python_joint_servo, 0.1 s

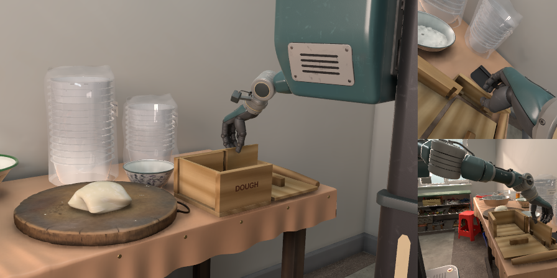R joints 47 61 -61 77 57 -41 26, 610 -405 104, 0 0 -100, 100 -9 0, 18, tips 15 30 124, 21 64 125, 5 63 125, -13 64 121, -28 66 109. Torso joints 699. Base. Camera -353 757 446, 66 -72 -21, -73 -68 2
arm.servo_j([0.812, 1.072, -1.059, 1.349, 0.986, -0.724, 0.461])
arm.gripper.move(0.018)
arm.move_thumb(0.015, 0.030, 0.124)
arm.move_index(0.021, 0.064, 0.125)
arm.move_middle(0.005, 0.063, 0.125)
arm.move_ring(-0.013, 0.064, 0.121)
arm.move_little(-0.028, 0.066, 0.109)
torso.move(0.699)
base.move(0.000, 0.000, 0.000)

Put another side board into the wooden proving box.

arm.servo_j([0.797, 1.057, -1.061, 1.325, 0.977, -0.700, 0.460])
arm.move_middle(0.004, 0.064, 0.125)
arm.move_little(-0.028, 0.065, 0.109)
